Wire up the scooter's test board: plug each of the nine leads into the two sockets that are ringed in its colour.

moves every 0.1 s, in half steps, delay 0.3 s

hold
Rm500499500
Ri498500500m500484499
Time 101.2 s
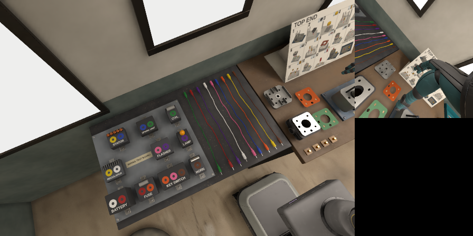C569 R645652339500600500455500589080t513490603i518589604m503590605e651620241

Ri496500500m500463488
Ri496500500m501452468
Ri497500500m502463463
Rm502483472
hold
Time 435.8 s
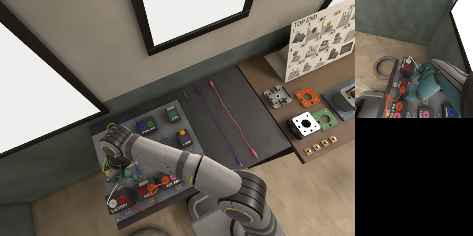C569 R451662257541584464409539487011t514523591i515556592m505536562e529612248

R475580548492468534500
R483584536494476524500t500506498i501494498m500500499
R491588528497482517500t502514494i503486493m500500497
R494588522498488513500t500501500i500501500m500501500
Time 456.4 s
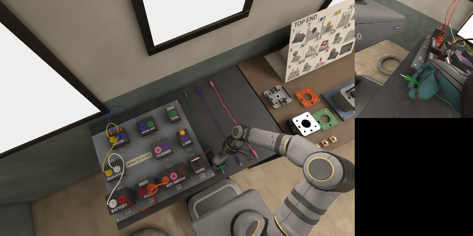C569 R535725274513593465407500464002t515528590i515548591m506536557e586626261

R510336498530484527500t501505498i501495498
R511322496534480530500t501506497i501494497m500501499
R511318494537480531500t501507497i501493496m500501499e461424355
R509318494537478531500t501508497i501493496e475452364
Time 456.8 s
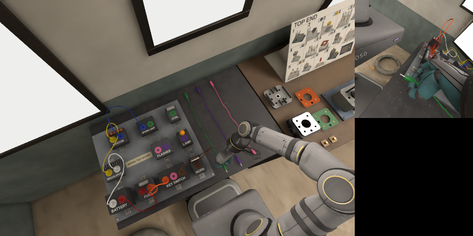C569 R536707275507597476409497460002t515528590i516548592m506537555e586616251

R509318496537478531500t501509496i501492495m500500499
R511322496534478530500
R512330498534480528500e551522427
R512360498529484523500e541522451
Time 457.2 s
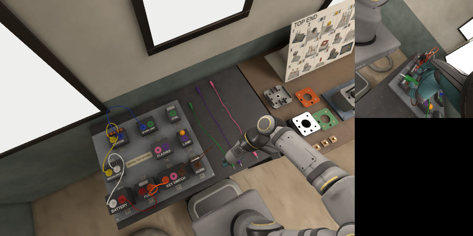C569 R537678275492600496415491449002t515528590i516547592m506538554e581603227

R508396500522488518500e529516470
R504436501
R502466502505496507500
hold
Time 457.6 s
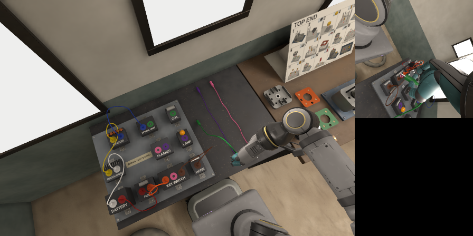C569 R538653275478597513422490438001t515529590i515547592m506538553e588605214

hold
Rt500506497i501495497
Rt500503499i500497499
hold
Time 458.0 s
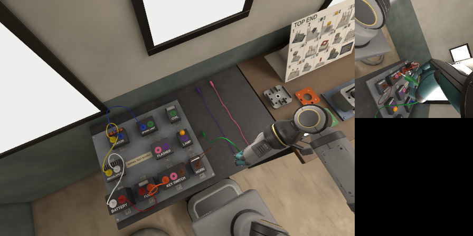C569 R538647275474595516424489436001t515529590i515547592m506538553e590606212

Ri501496498m500500501
hold
hold
hold
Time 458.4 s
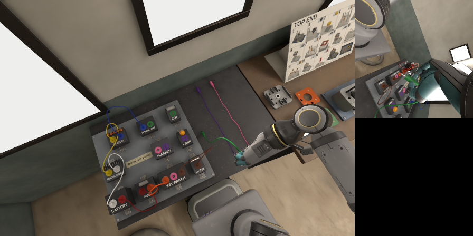C569 R538647275473595516424489436002t515528590i515548592m506538553e590606212

Re480490494
Re457478488
Re436470486
Re430468487
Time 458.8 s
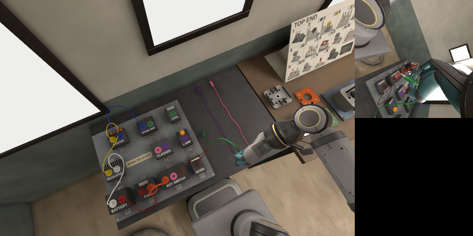C569 R538647275473595516424489436002t515528591i516548592m506538554e590606212

R498500502e429472492
Re442478495
hold
hold
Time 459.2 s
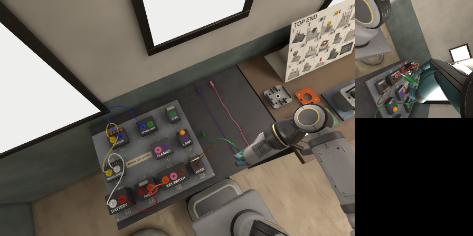C569 R538647275473595516424489436002t515528591i516548592m506538554e582602210

hold
hold
R499500504
R491498514504506499500
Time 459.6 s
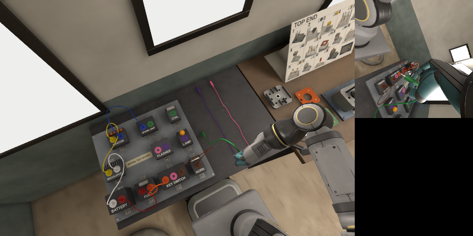C569 R538647275473595516424489436002t515528591i516548592m506538554e575599210

R480498531508516500500e515504501
R461494559516532501500e527508505
R441490583525548501500t501505498e534512508
R428480598531560502500i501495497e534512508
R421468603535568503500t501506497i501494497m500500499e530512506
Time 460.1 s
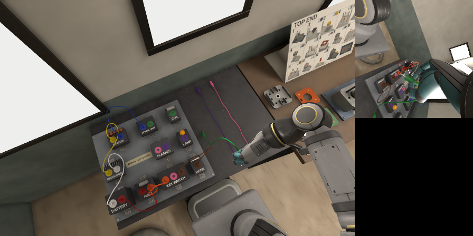C569 R537647277474595518422490438002t515528591i516548592m506538554e575599210

R423444595536568505500t501507497e523508504
R430422581536564505500t501508496i501493496e513506504
R447394560531552504500t501509496i501492496e509504504
R463374538527540503500e506502509
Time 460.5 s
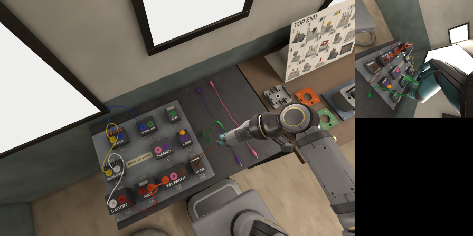C569 R527644292483591538407498462002t515528590i516548592m506538554e580601211

R479356516521528504500e511504516
R492352502519520502500e508502519
R498364492515516501500e503502514
R504390487514514499500e502500512
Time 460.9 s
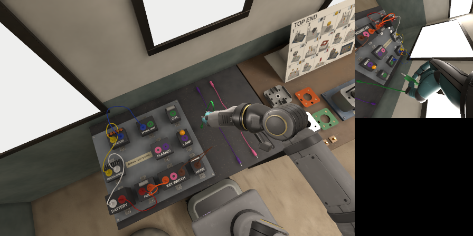C569 R518630303496583556400501492001t515529590i515547592m506538553e581602212

R503436485512512500500e510504500
R504484487512512500500e524512489
R504540487512512500500e543522479
R504584487512512500500e562536482
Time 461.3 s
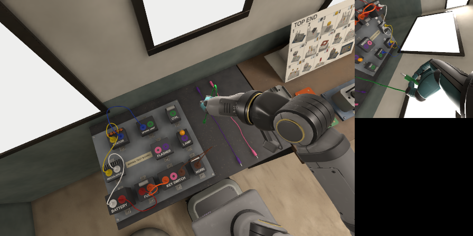C569 R518608302502577564400500502001t515529590i515547592m506538553e582602215

R504618489512510500500e570542484
R503638493512508500500e562542482
R504636509513502502500
R506628529511496502500
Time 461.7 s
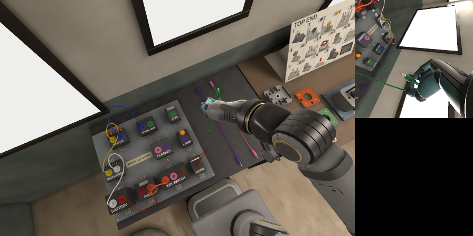C569 R518610300507573568400500510001t515529590i515547592m506538553e587605213

R509614557509488502500
R512604581509480502500
R515600597509476502500
R514604603509474502500
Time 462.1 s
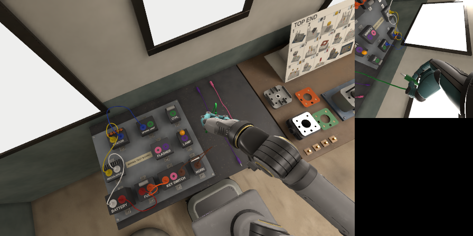C569 R519631301508567573401499512001t515529590i515547592m506538553e596610211

R508616602508474500500
R495630599508472500500
R468638588508472500500
R441638575509470502500
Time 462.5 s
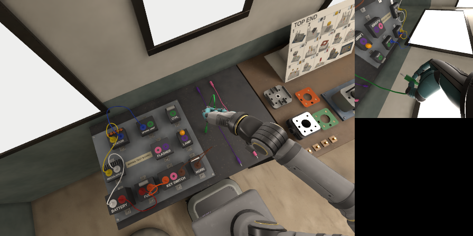C569 R521647315498564577400497500001t515529590i515547592m506538553e600615223

R410628559511470502500
R387614547511470502500
R373598539510470500500
R370584534508470500500
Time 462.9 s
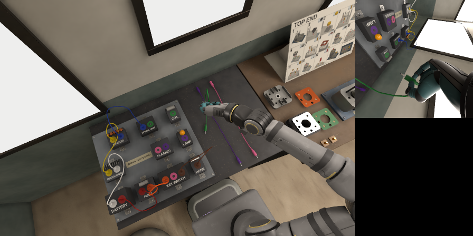C569 R517668330485560578401496484001t515529590i515547592m506538553e604627243

R375570529508472500500
R385560525509474502500
R398548522509476502500
R414542519507478503500
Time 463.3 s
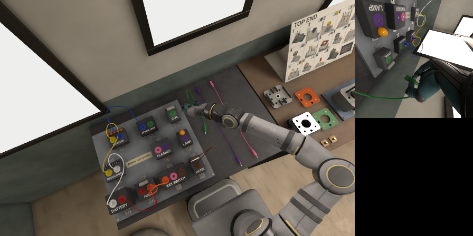C569 R498684337471556578406496468001t515529590i515547592m506538553e596641263

R438530514504482501500
R459520510504488501500t501507497
R478510504t501505498i501495498
R490504502t501504498i501496498
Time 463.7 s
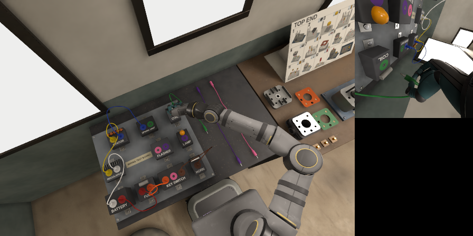C569 R480693340459552575411497454001t515529590i515547592m506538553e585656274

hold
Rt500504498m500500501
hold
hold
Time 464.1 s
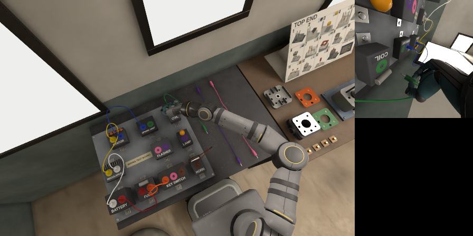C569 R475695341455550574414497450002t515528590i515548592m506538553e581662276

hold
hold
Re494472501
Re490452502
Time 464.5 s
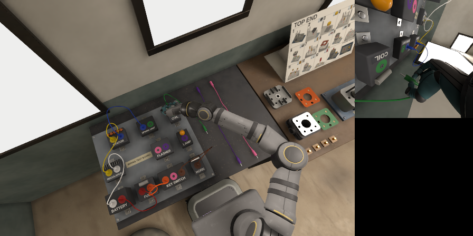C569 R475695341455550574414497450002t515528590i516548592m506538554e581662276

Re490444500
Re486448501
Re487454498
Re485458499
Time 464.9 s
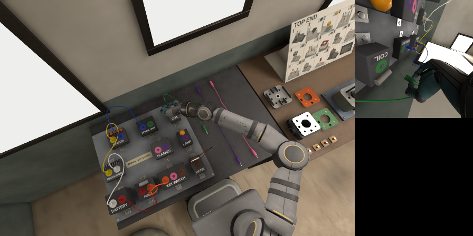C569 R475695341455550574414497449002t515528590i516548592m506538554e581659276

Re484462499
Re484466499
Re485466497
Re481466498
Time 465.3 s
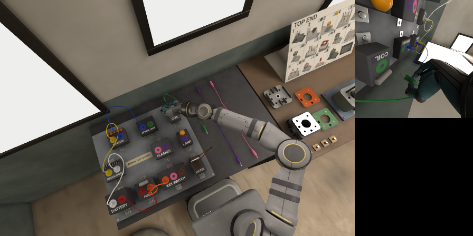C569 R475696341455550574414497449002t515528590i516548592m506538554e579651276

Re479462496
hold
Re483474497
hold
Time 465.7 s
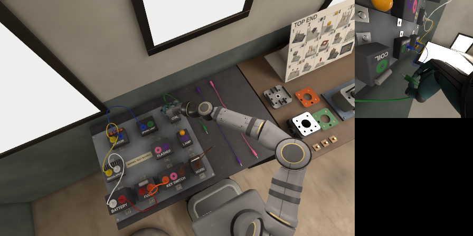C569 R475696341455550574414497449002t515528590i516548592m506538554e576645275

hold
hold
hold
hold
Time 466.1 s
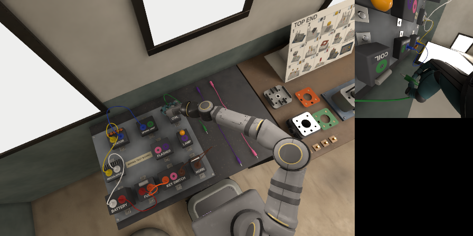C569 R475695341455550574414497450002t515528590i516548592m506538554e574641275

R505508497504508501500
R511516494509516504500
R518526488518530509500
R524530485525540513500
R522528487525540513500
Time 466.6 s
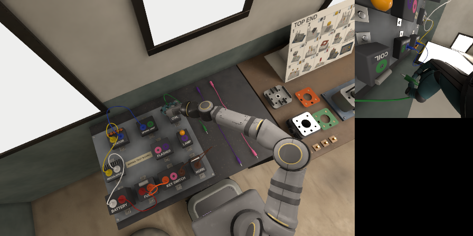C569 R475696341456550575413497450002t515528590i516548592m506538554e574641275

R519526492521532512500e536620485
R511526496514520507500e516576489
R505526497e507546493
R502520500e500520498
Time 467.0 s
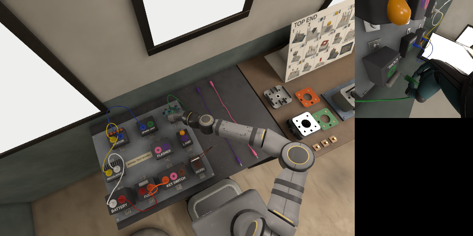C569 R478701339468539586406497466002t515528590i516548592m506538554e585659274

R500512500e498506500
R500508500e496494503
Re496492503
hold
